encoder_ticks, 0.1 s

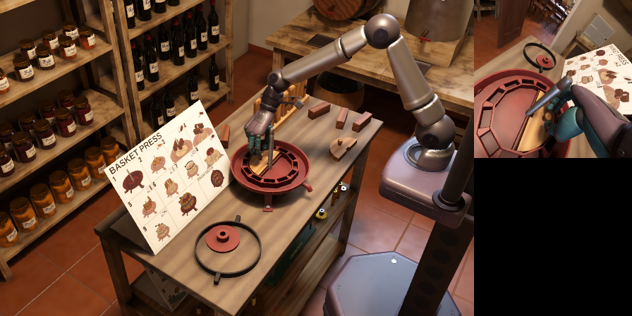R joints -5 39 16 87 35 49 -91, 527 256 116, -5 1 -100, 6 100 0, 23, tips 15 28 124, 24 65 125, 6 66 125, -10 42 58, -22 41 52. Torso joints 696. Base. Camera -141 1279 1119, 46 -61 -65, -80 -60 0
1989,2495,2226,3039,2449,2604,1009,23,15,28,124,24,65,125,6,66,125,-10,42,58,-22,41,52,696,0,0,2048

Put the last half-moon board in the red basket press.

1991,2421,2211,3005,2432,2705,1059,29,15,25,124,24,68,126,6,69,125,-10,40,64,-22,40,55,696,0,0,2048
